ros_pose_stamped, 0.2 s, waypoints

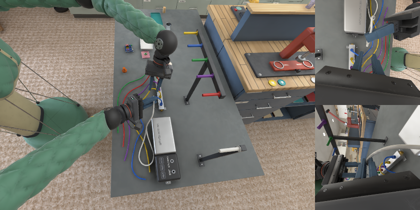R 855 -341 177, 91 35 -21, -7 -37 -93, 8. L 867 -284 189, -24 -33 -91, -95 26 15, 25. Camera 764 -639 742, 16 43 -89, 97 -21 8
right_pose: {position: {x: 0.8546, y: -0.3408, z: 0.1774}, orientation: {x: -0.704, y: 0.328, z: -0.436, w: 0.454}}
right_gripper: {position: 0.0084}
left_pose: {position: {x: 0.8665, y: -0.2838, z: 0.1892}, orientation: {x: 0.606, y: -0.768, z: 0.058, w: 0.199}}
left_gripper: {position: 0.0251}

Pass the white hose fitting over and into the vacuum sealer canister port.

right_pose: {position: {x: 0.8591, y: -0.3546, z: 0.1750}, orientation: {x: -0.725, y: 0.313, z: -0.445, w: 0.423}}
right_gripper: {position: 0.0000}
left_pose: {position: {x: 0.8564, y: -0.2418, z: 0.2024}, orientation: {x: 0.606, y: -0.768, z: 0.058, w: 0.200}}
